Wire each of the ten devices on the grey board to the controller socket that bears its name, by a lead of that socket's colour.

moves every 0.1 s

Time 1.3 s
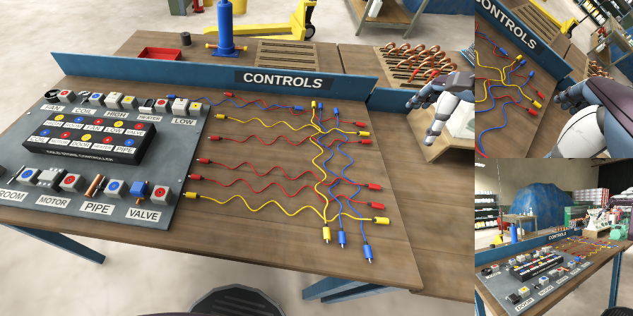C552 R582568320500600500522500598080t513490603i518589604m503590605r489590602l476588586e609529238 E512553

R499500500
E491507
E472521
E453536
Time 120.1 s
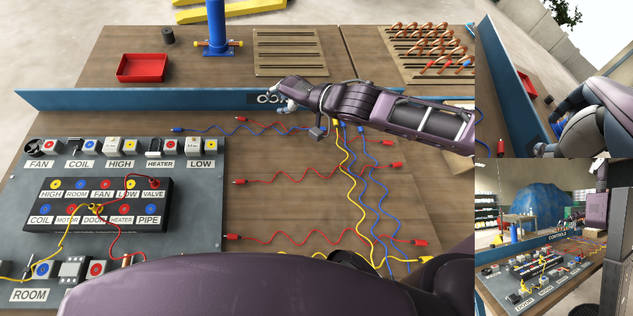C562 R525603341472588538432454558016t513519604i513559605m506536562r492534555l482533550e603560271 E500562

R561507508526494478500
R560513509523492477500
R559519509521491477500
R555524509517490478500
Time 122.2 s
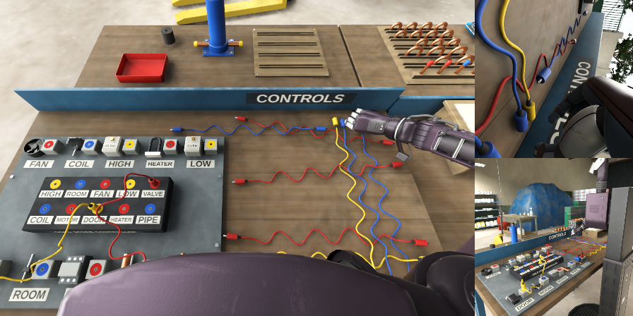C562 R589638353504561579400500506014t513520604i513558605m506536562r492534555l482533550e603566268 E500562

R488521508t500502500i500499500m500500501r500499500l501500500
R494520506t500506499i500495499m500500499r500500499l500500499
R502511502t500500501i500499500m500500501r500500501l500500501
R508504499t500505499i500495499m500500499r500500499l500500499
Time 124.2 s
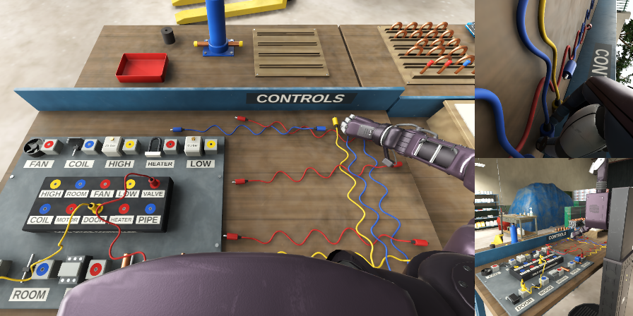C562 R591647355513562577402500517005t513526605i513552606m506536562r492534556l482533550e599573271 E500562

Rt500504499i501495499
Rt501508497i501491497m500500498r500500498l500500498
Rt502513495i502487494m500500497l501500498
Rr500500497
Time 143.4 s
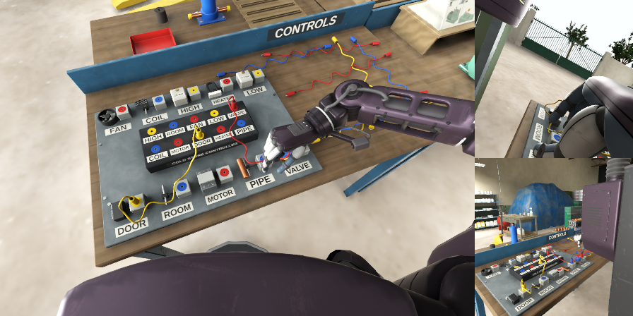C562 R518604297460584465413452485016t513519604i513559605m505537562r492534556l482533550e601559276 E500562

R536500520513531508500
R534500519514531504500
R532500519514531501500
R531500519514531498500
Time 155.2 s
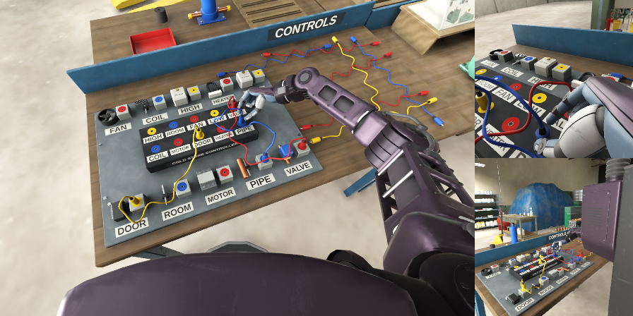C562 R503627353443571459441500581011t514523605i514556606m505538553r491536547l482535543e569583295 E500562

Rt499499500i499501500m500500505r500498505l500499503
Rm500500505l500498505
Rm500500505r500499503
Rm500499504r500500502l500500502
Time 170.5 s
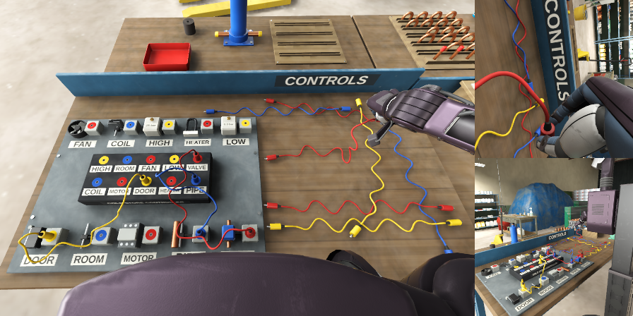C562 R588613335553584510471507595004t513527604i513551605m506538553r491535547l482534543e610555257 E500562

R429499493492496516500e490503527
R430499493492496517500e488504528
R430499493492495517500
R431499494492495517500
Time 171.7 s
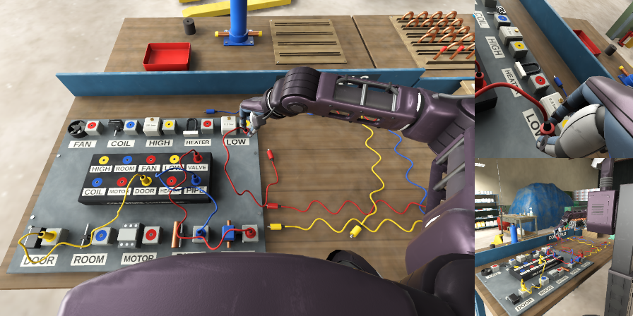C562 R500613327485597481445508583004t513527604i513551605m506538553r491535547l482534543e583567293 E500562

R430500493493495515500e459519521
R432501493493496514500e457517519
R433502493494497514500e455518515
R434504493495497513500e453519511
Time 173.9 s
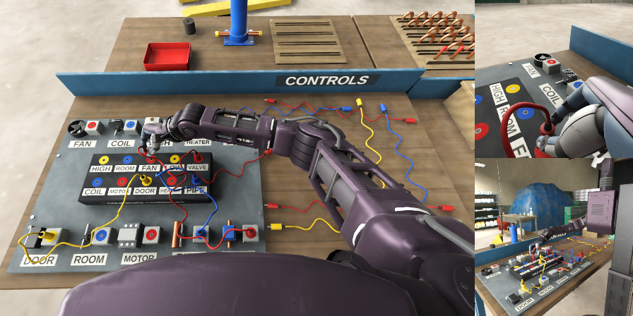C562 R435628321453579461435499576004t513527604i513551605m506538553r491535547l482534543e535589300 E500562

hold
R500500497501500499500
R500500496502500498500
R500501497502500498500
R499502498
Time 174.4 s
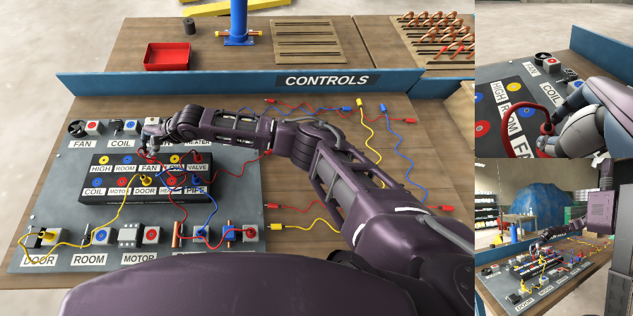C562 R435628320454581462434498576004t513527604i513551605m506538553r491535547l482534543e535589300 E500562

R499503499
R500503499
R500503499
R500503499
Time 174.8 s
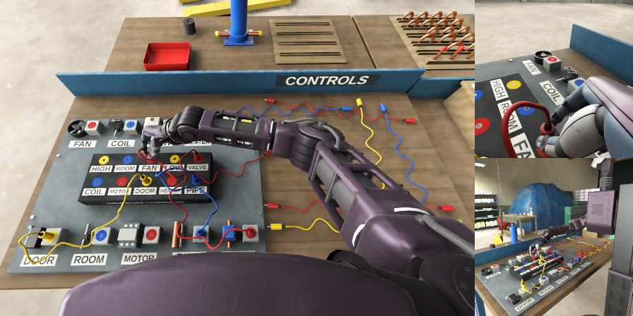C562 R435630320455581462434498576004t513527604i513551605m506538553r491535547l482534543e535589300 E500562

hold
hold
hold
R500501500t500517494i503483493r500501500l500501500
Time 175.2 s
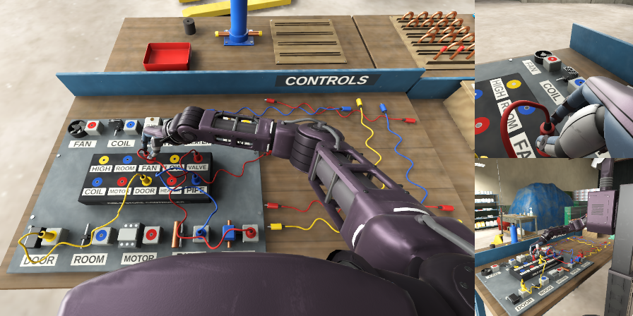C562 R435630320454581462434498576004t514527604i513551605m506538553r491535547l482534543e535590300 E500562

Rt501521491i504479490
R500503500t501523491i504477490
R500504500501500500500
R500505499
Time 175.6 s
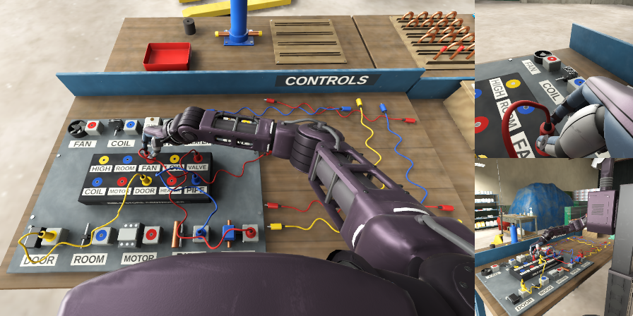C562 R435630321454581463434498576003t513527604i514550605m506538553r492536547l482535543e535590300 E500562

R500505499501500500500
hold
R499504500500500500500
hold
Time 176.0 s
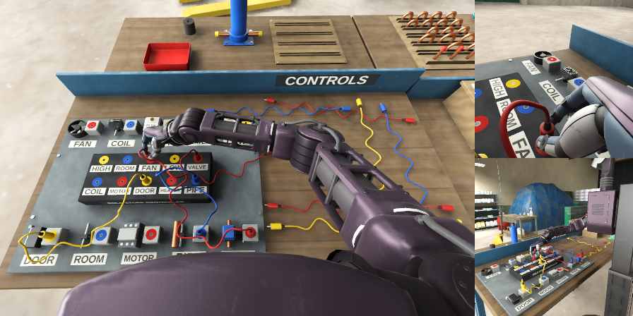C562 R435630321454581463434497575003t513527604i514550605m506538553r492536547l482535543e535590300 E500562

hold
R499504500499500498500
R499504500497500497500
R498504500e497495503
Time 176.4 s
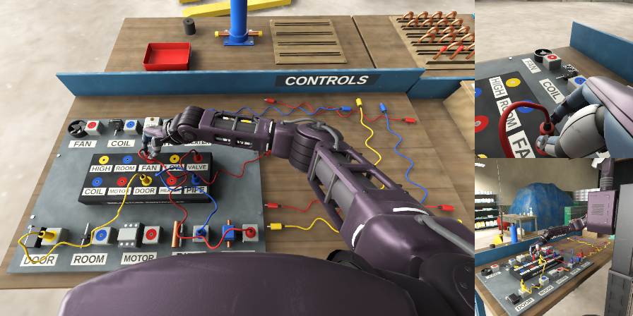C562 R435631321455580461434500575003t513527604i514550605m506538553r492536547l482535543e534590300 E500562

R499505500
R500505500
R500506500501500500500
R500506500
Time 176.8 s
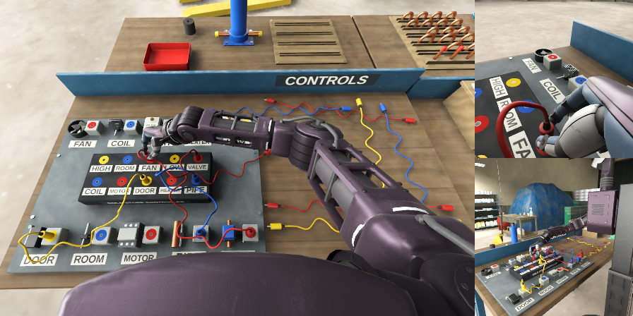C562 R435631321455580461434499575003t514527604i514550605m506538553r492536547l482535543e534589301 E500562

hold
hold
hold
R500501499t501512496i501488496
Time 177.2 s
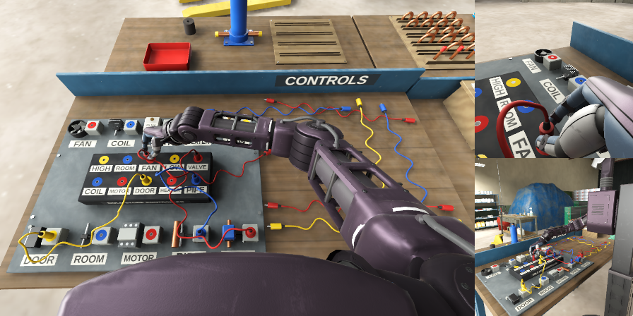C562 R435631321455580462434499575004t514527604i514550605m506538553r492536547l482535543e534589301 E500562

R500498499500500500500t499500500i500499500
R499498499t500498500i500502500
R499498500t500496500i500504500
R502493502t501495500i500506500m500499502r500500501l500500501
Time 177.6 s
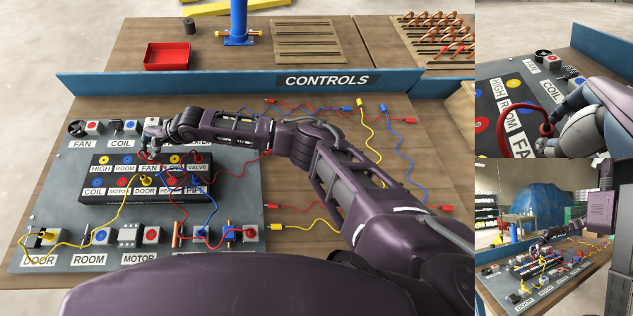C562 R435630320455580461434499575009t513524605i514553606m506538553r492536547l482535543e535589300 E500562

R505488504499500499500t500496500i499505500m500500505r500499504l501498503
R504490503t500498500l500499503
Rt499500500m499500505r500498505l500498504
R500500500i499500500m499500504r500500503l500499503
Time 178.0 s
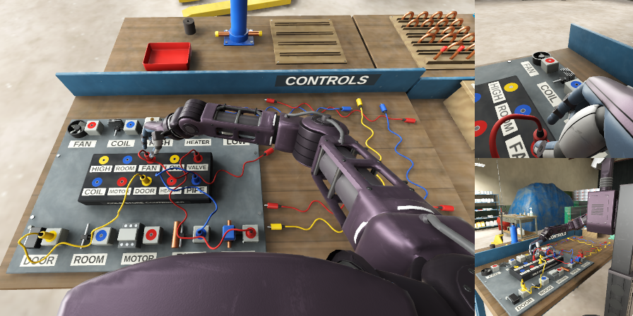C562 R437627322455580461434500575013t513521605i513557606m505537559r492534552l482533547e536587301 E500562

Rm500500502r500500502l501499503
R499500499m500500502r500500502
R497500496
R495499494501500500500l500500501
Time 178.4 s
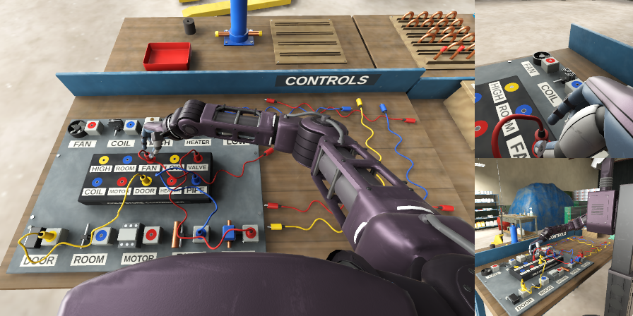C562 R436627321455580461434500575013t513522605i513557606m505537561r492534555l482533549e536587301 E500562

R496499495m500500501r500499501
Rm500500501
hold
Rt500506500i501493500
hold
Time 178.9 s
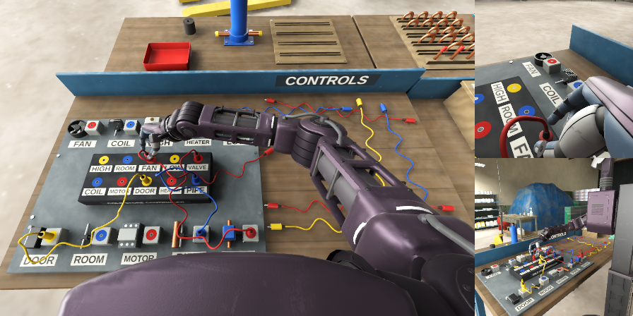C562 R435627320455581461434500575011t513522605i513556606m505537562r492533555l482533550e535587301 E500562

Ri501493500
Rt500505500i501493500
Rt500505500i500493500
Rt500505500i501493499
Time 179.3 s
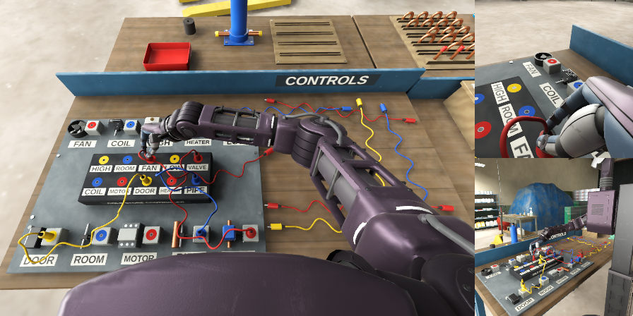C562 R435627320455581461434500575001t513529605i514548606m505537562r492533555l482533550e535587301 E500562

Rt500502499i500496498
Rt500507497i501492497m500500499r500500499l500500499
R499501499t501508497i501492497m500500497r500500497l501500498
R499502500t501506498i501495498
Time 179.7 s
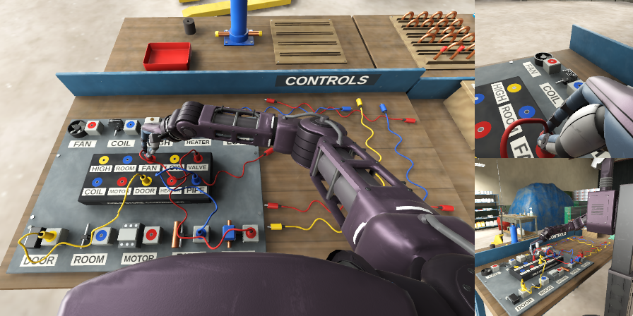C562 R435627320455581461434500575000t513529604i514545606m505537561r492533554l482533549e535587301 E500562

R498503501i501495498m500500497l501500498
Ri501494498m500500497r500501498l500500498
Rt500507498i501493498
R499502500500500500500t500508498i501492498m500500498r500500498l500501498
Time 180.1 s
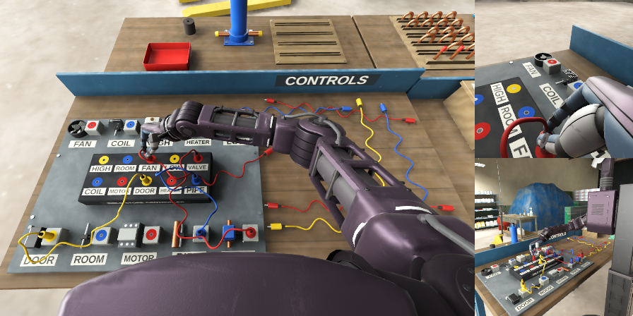C562 R435627321455580461434499575000t513529604i514545605m505537557r492534552l482533547e534587301 E500562

Rt500509497i501491497m500500498r500500498
Rt500510497i501490496m500500498r500500498l500501498
Rt500511497i502489496m500500498r500500498
R500505500m500500498r500501498l500501498
R500508500
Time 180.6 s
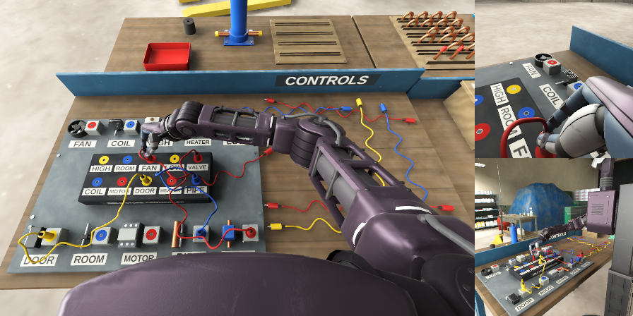C562 R435627321454580461434499575000t514529605i514544606m505537554r492534549l482534544e534587301 E500562

R501511500t500512496m500501498
R501512499
R501512499r499501499
hold
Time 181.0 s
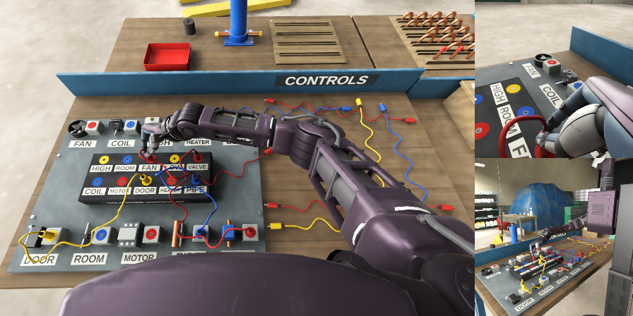C562 R435628321454580461434498575000t515530605i514545606m505538553r492535548l482535543e534588301 E500562

hold
hold
R500503500500500499500t499510497i501491496m500500501
R500499500500500500500t499502499i500500499m500499504r500499503l501499502
R500498500t499493500i499510500m500499508l500499503
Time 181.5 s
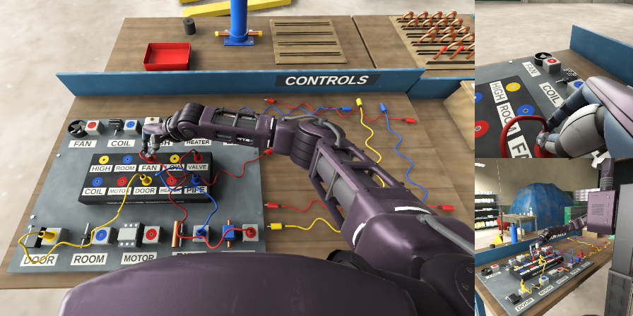C562 R435628321454580461434499575000t514529605i514545606m505538554r491535548l482534544e535588301 E500562

R501497501t499490500i499514500r500499505l500499506
R504491504t499490500i499514500l500499504
R508484506t499494500i499508500m500500503r500500502l501499503
R511474508i499502500r500500502l500500501
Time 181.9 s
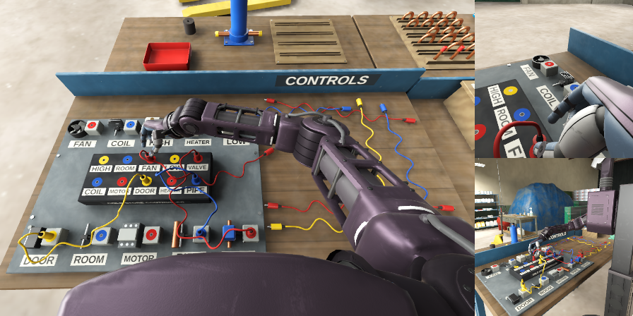C562 R437625323454580461434498575016t513519605i513559605m505537561r491534553l482533549e537586302 E500562

R511466509l500500501
R510463509r500500502e512477511
R510464508t500501500
R508471506
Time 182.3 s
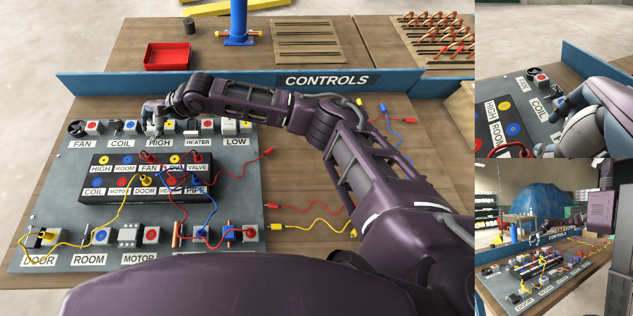C562 R442611326454580462434498575016t512519604i512559606m505537562r491534555l482533550e542578306 E500562

R505480504r500499501
R502490502
R500496500
hold
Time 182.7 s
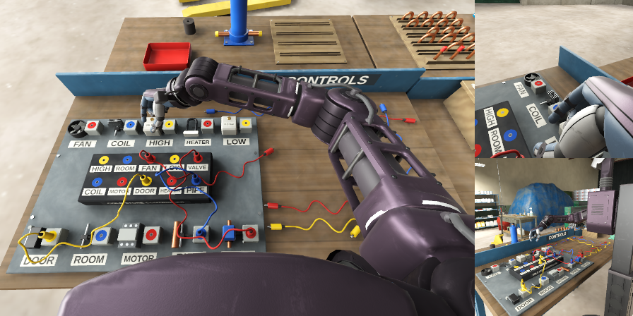C562 R443605328454580461434498575015t512520604i512559606m505537562r491534556l482533550e543575307 E500562

hold
B500501501
B499508508
B497521522
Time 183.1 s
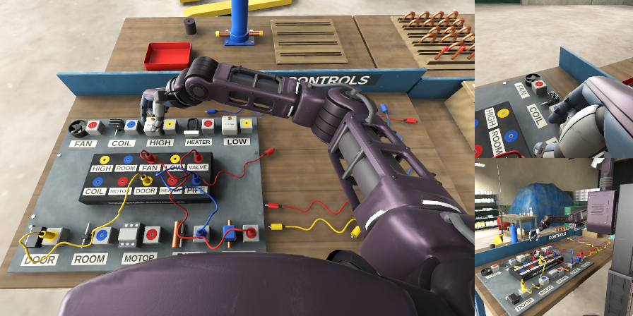C562 R443605328454580461434498575015t512520604i512559606m505537562r491533556l482533550e542575307 E500562

B494536539
B492548553
B490556562
R499500498501500500500 B489560566
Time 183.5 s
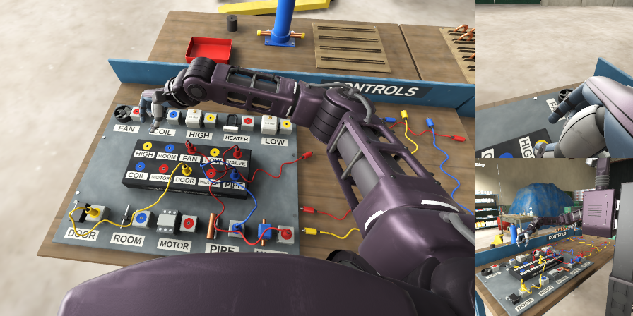C562 R442605327454580461434499575015t512520604i512559606m505537562r491533556l482533550e542575307 E500562

B489560566
B490556561
B491548552
B494535539
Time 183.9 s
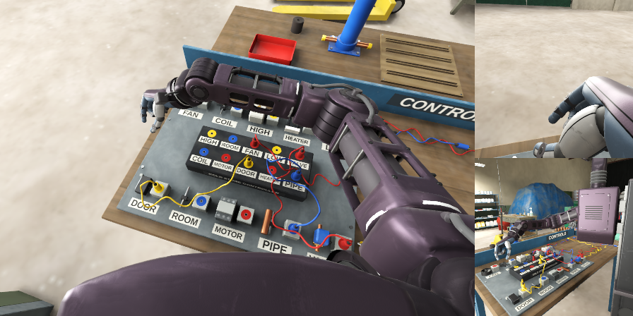C562 R444605327454580462434498575015t512520604i512559606m505537562r491533556l482533550e545575306 E500562

B497521524
hold
R505499501
hold
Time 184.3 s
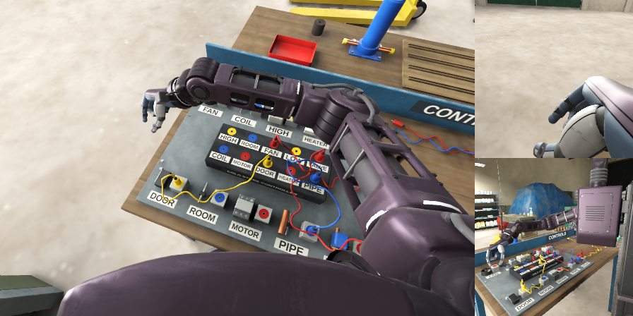C562 R444605328454580462434498575015t512520604i512559606m505537562r491533556l482533550e544575307 E500562

hold
hold
hold
hold
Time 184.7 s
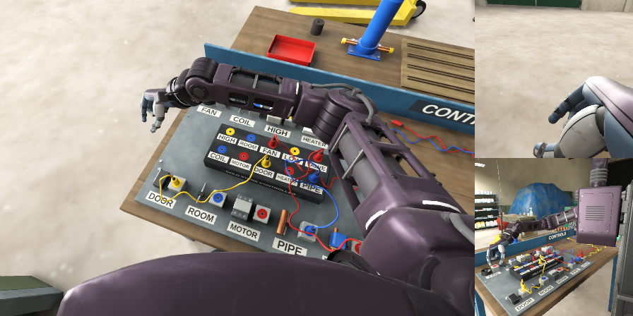C562 R443605328454580462434498575015t512520604i512559606m505537562r491533556l482533550e543575307 E500562

hold
R509499498
R519499497
R534499495500501501500
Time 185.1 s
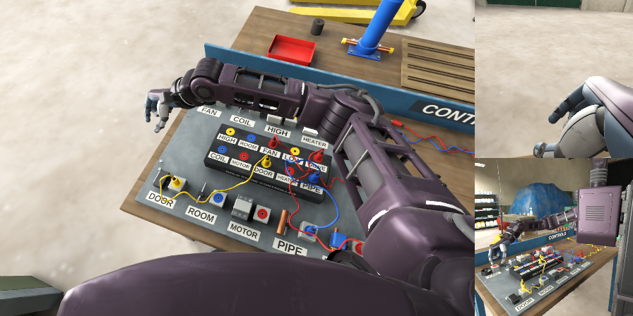C562 R447605327454580462434498575015t512520604i512559606m505537562r491533556l482533550e547575306 E500562

R545499494501503503500
R554499493502504504500
R558499492502505504500
R560499491502507504500e561499469
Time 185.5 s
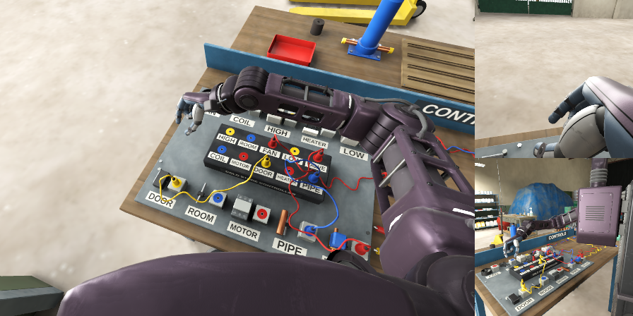C562 R468604325448579467439493579015t512520604i512559606m505537562r491533556l482533550e568578298 E500562

R561499491503509503500e559495464
R562498491504511501500e556492459
R564499491505512499500
R565499490506514496500
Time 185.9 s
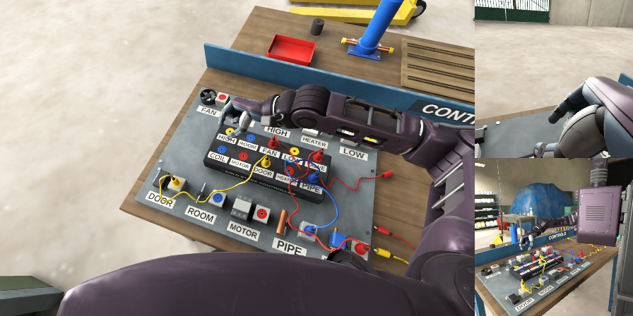C562 R494604322442579480452486587015t512520604i512559606m505537562r491533556l482533550e591575282 E500562

R566499490506516492500
R567499489506516488500
R567499490507516484500
R568499491507516479500
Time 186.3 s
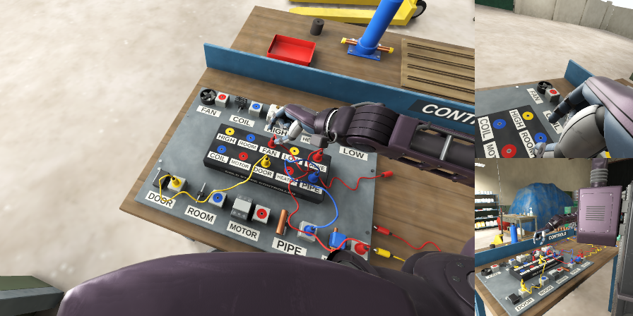C562 R523604318453588501471484594015t512520604i512559606m505537562r491533556l482533550e607565260 E500562

R566499491506514475500
R567500492505513472500
R566500492504510470500
R567500493503508467500
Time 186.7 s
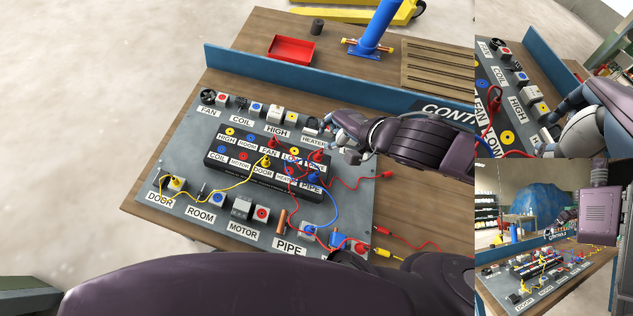C562 R551604315489599514482485597015t512520604i512559606m505537562r491533556l482533550e613552245 E500562

R567501493502505466500
R565506493501503467500
R565512493501501468500
R558523494501499471500
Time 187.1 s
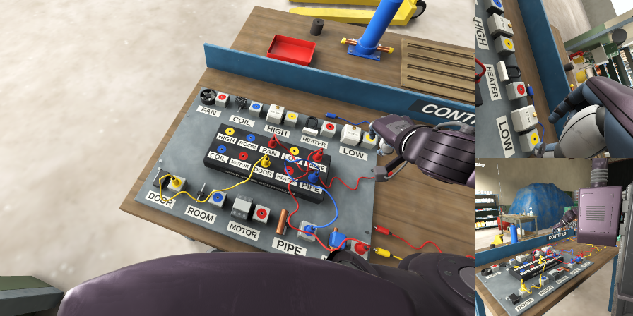C562 R581606311536592515481491598015t512520604i512559606m505537562r491533556l482533550e613544236 E500562

R551534494500497474500
R540543495500497477500
R529547497500497482500
R518544498500498487500
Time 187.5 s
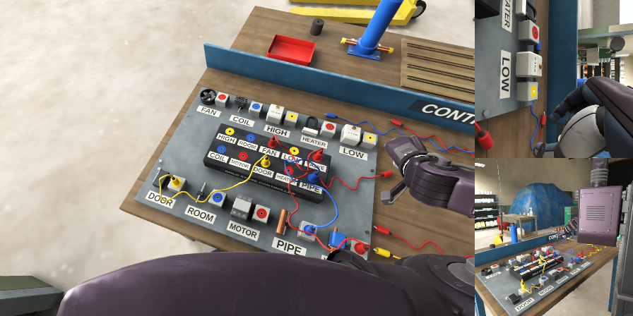C562 R600622309563576518475498597015t512520604i512559606m505537562r491533556l482533550e613548237 E500562

R511535499500499493500
R505523499500499497500
R502513500
R500505500
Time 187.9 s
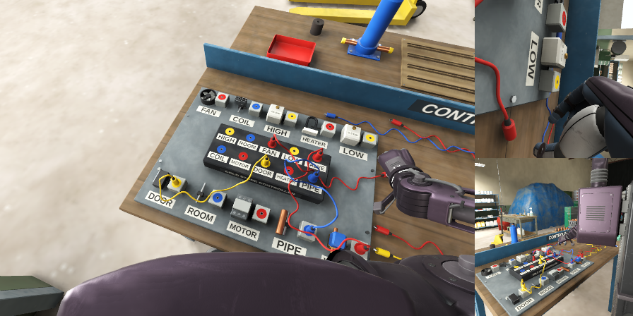C562 R603632309567572519474500596015t512520604i512559606m505537562r491533556l482533550e613554240 E500562

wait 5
R499499501
hold
hold
hold
R501508501504501501500
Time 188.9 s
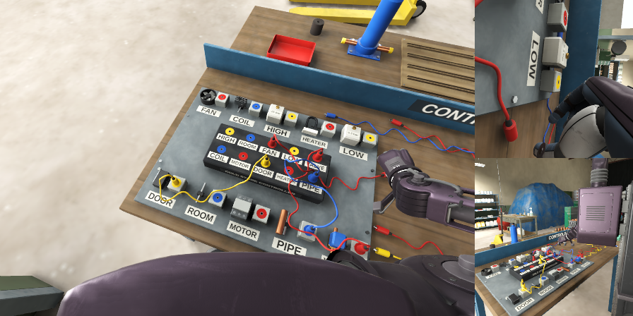C562 R603633309567572519474500596015t512520604i512559606m505537562r491533556l482533550e613555241 E500562

R504518502508502502500
R506525502511502504500
R505526501511502504500
R503522501507501502500
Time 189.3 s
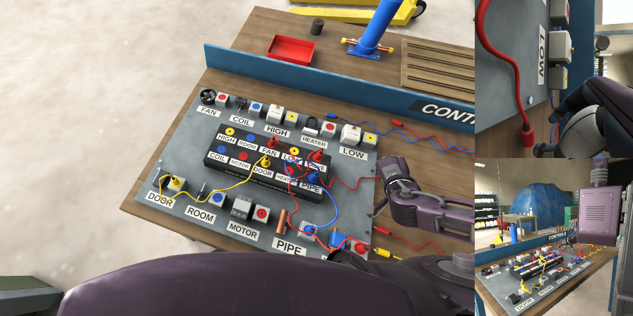C562 R606642310564572526476486596015t512520604i512559606m505537562r491533556l482533550e612561243 E500562

R502517501503500501500e496513508
R501510501
hold
hold
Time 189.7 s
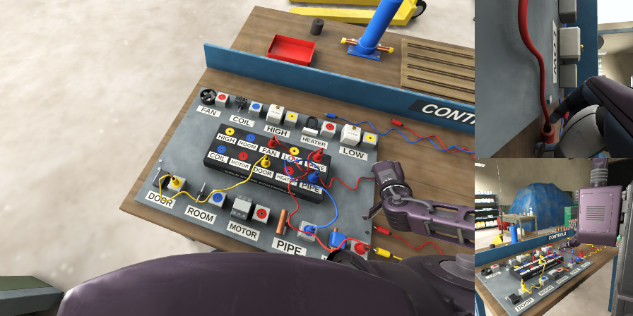C562 R606647310564572528477483596015t512520604i512559606m505537562r491533556l482533550e611564244 E500562

Rt500505500i500494500
hold
Rt500505500i500494500
Rt500504500i501494500
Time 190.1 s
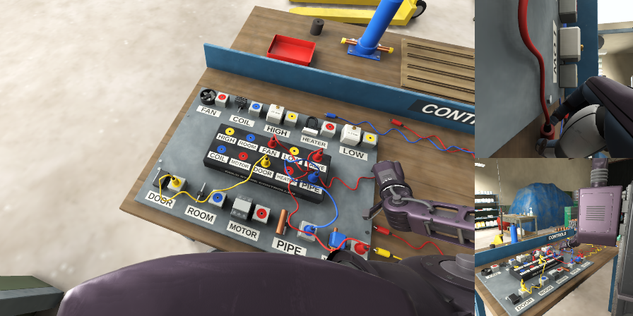C562 R606647310564572528477483596008t512525604i513553606m505537562r491533556l482533550e611564244 E500562

Rt500504500i501494500
Rt500504500i501494500
Rt501503499i501495498
Rt501508497i501491496m500500498r500501498l501500499
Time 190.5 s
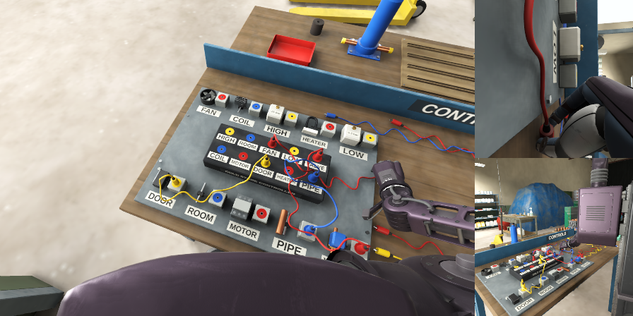C562 R606647310564572528477483596005t513525605i513550606m505537562r491533556l482533550e611564244 E500562

Rt502513496i502488495m500500497r500500497l501500498
Rt501513496
R499498500m500500497r500500498l501500498
R499491500m500500497r500500498l501500498
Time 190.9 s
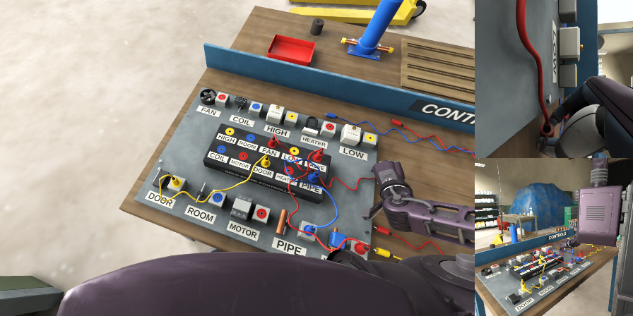C562 R606646310564572528477483596004t513526604i514550605m505537559r491534553l482533547e611564244 E500562

R498483501r500500498
R494475503
R490472505m500500497r500500498l500500498
R489475506
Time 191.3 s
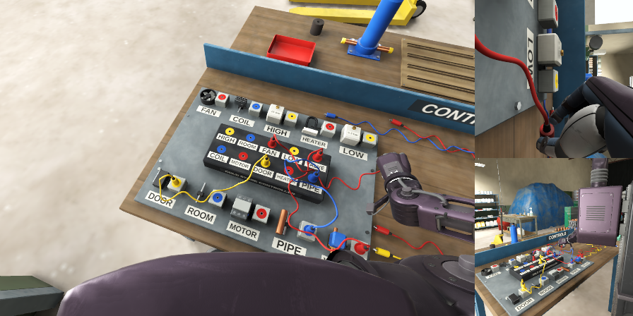C562 R604636312564572528477483596004t513526604i514550605m506537556r492533551l482533545e612559242 E500562

R490482505
R494490504t502512496m500500498r500501498l500501499
hold
hold
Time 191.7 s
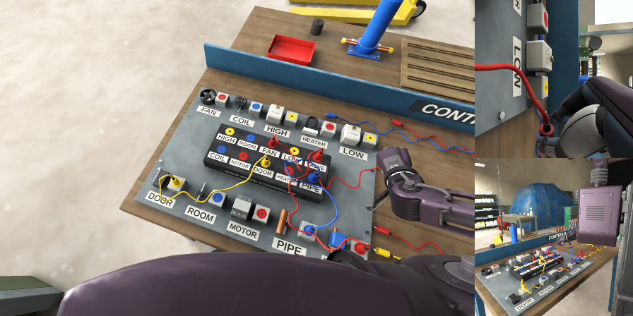C562 R602633313564572528477483596004t513527604i514550605m506537553r492534549l482534544e612557242 E500562

hold
Rm500501499r500501499l500501499
R498499500
R494492502
R488483506
R477476513500501504500
